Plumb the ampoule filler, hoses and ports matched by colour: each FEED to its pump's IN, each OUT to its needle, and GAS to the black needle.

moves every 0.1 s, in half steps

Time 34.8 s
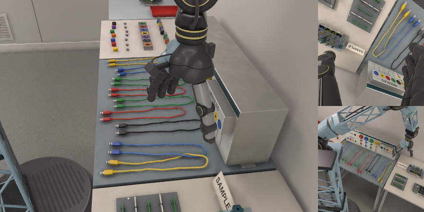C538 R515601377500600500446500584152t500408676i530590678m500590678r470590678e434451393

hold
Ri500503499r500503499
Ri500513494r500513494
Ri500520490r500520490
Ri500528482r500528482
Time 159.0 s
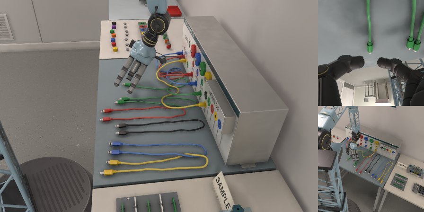C538 R472664515458590505478495403025t500475658i530624657m500523660r470625657e479488512

R500500500
R500504500
R496518501500498500500
R492536501500496500500
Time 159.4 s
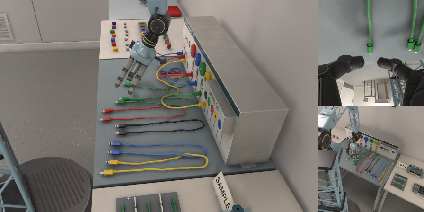C538 R472666515457590505479495402025t500475658i530624657m500523660r470625657e479490512

R489552504502494502500
R489556504502494502500
R492546501500496500500
R494530501
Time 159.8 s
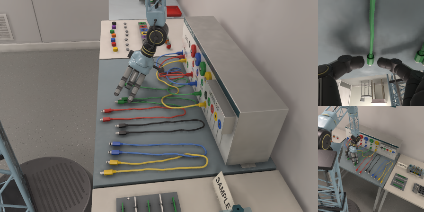C538 R470677515456590504483496402025t500475658i530625656m500523660r470625657e481500513

R496516501
hold
Ri500496504
hold
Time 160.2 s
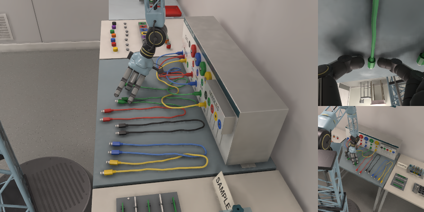C538 R470678516457590501484494402025t500475657i530628654m500523660r470625657e480502516

Ri500495505
Ri500495505
Rt500500501m500499500
R499504496t500504501i500497503m500496500
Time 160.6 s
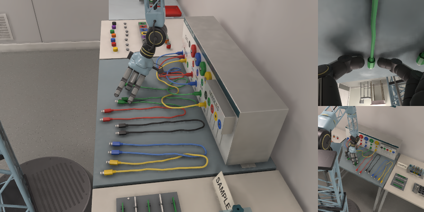C538 R470678516457590501484493402025t500475657i530627655m500523660r470625657e480502517

Rm500495500
R499504494506502501500t500505500i500498502m500495500
Rt500504500m500495500
Rt500503500m500495500
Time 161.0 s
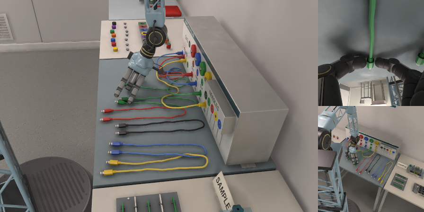C538 R470678515457590501483493402015t500479658i530627655m500517660r470625657e480502516

Rt500503500m500495500
Rt500500499m500497498
Rt500510494i500495505m500482489r500495504
R498500498t500519488i500491508m500470478r500493506
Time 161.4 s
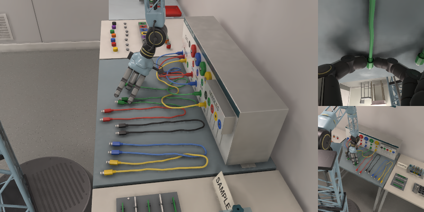C538 R470678515457590501483493402010t500481657i530627655m500514659r470624658e480502516

R498494498t500523485m500465473r500493506
R498486498t500523485i500491508r500492506
R498476500t500524485m500465473r500492506
R498480500t500524484i500493506r500492506
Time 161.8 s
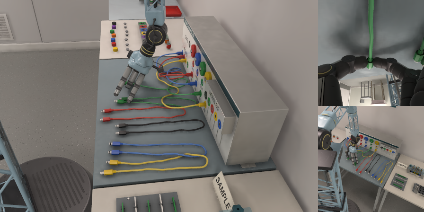C538 R469675515457590502483495402009t500481658i530620661m500514660r470614665e480499514

Rt500521487i500492506m500468477r500492505
R500498500t500518489i500492506m500471481r500492505
Rt500515491i500492506m500476485r500492505
Rt500512493i500492505m500480488r500492505
